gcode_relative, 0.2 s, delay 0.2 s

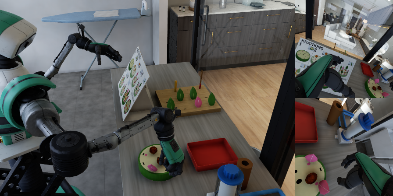R 342 -566 127, -20 29 -94, 17 -93 -32, 36, tips 15 21 125, 23 72 126, 7 72 125, -10 40 66, -22 39 59. L 502 8 325, -12 -85 -51, -99 13 2, 96, tips 15 12 123, 21 -106 124, 4 -106 125, -13 -107 122, -28 -104 102. Base. Camera -145 -1034 867, 55 64 -54, 75 -66 -3

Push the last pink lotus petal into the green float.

T1 G91 G1 X4.6 Y-11.9 Z1.9 A-0.3 B0.7 C12.3 S35.7
